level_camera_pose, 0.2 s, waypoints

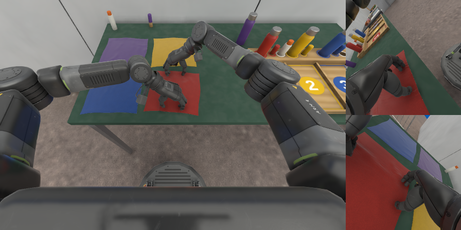R 13 497 504, 0 100 0, -100 0 7, 59, tips 15 9 124, 24 86 125, 6 79 125, -10 40 66, -21 39 60. L -2 497 305, 1 100 0, -100 1 6, 61, tips 15 -8 124, 23 -88 125, 7 -79 125, -10 -40 66, -21 -39 59. Base. Head 0 57. Camera 1312, 0 89 46, 100 0 0
R503624376500600500400500507059t500500500i500500500m500500500r500500500l500500500 L499624326501600500400501506061t500500500i500500500m500500500r500500500l500500500 B500500500 E500500

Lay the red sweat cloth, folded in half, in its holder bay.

R503624376500600500400500507038t501520498i499492500m500493499r500500497l500500498 L500625326501600500400501506045t501484500i500508501m499505499r500500498l500499500
